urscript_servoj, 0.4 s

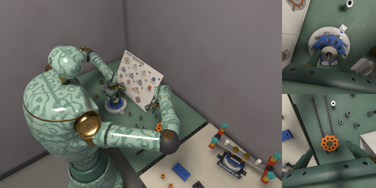R joints 107 54 -101 112 -118 102 -154, 446 -251 163, 0 0 -100, 0 100 0, 110. L joints 84 37 -95 127 107 -105 53, 349 121 68, 0 1 -100, -94 -34 -1, 53. Torso joints 336. Base. Camera -17 -697 1002, 42 57 -71, 80 -59 0
servoj([1.8648, 0.9447, -1.7704, 1.9621, -2.0536, 1.7827, -2.6921]) # right
rq_move(0) # right
servoj([1.4641, 0.6498, -1.6551, 2.2123, 1.8613, -1.8250, 0.9321]) # left
rq_move(133) # left
set_torso([0.336])
set_base([0.000, 0.000, 0.0000])

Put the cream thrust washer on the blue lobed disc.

servoj([1.4238, 0.6441, -1.6661, 2.1937, 1.8072, -1.8073, 0.9167]) # left
rq_move(156) # left
set_base([0.000, 0.000, -0.0002])
